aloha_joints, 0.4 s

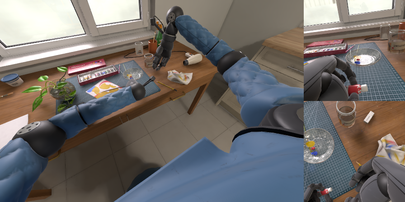R joints 83 48 -51 78 83 -105 90, 600 -310 165, -25 70 -66, 38 -56 -74, 21, tips 17 28 124, 25 66 125, 6 65 124, -13 40 67. L joints 82 -12 -93 69 19 -70 121, 609 -204 37, 26 -45 -85, -95 -30 -14, 5, tips 17 -30 107, 25 -59 109, 6 -45 63, -14 -43 56. Torso joints 232. Camera 176 -41 477, 54 -32 -78, -50 -86 0
[1.427, -0.202, -1.615, 1.212, 0.326, -1.224, 2.106, 0.05, 0.017, -0.030, 0.107, 0.025, -0.059, 0.109, 0.006, -0.045, 0.063, -0.014, -0.043, 0.056, 1.452, 0.838, -0.886, 1.369, 1.456, -1.830, 1.564, 0.22, 0.017, 0.028, 0.124, 0.025, 0.066, 0.125, 0.006, 0.065, 0.124, -0.013, 0.040, 0.067, 0.232]

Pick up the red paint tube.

[1.371, -0.177, -1.626, 1.327, 0.029, -1.341, 2.270, 0.00, 0.019, -0.038, 0.104, 0.024, -0.051, 0.105, 0.006, -0.045, 0.064, -0.013, -0.042, 0.056, 1.389, 0.799, -0.848, 1.348, 1.547, -1.820, 1.828, 0.22, 0.017, 0.028, 0.124, 0.025, 0.066, 0.125, 0.006, 0.066, 0.124, -0.013, 0.040, 0.067, 0.233]
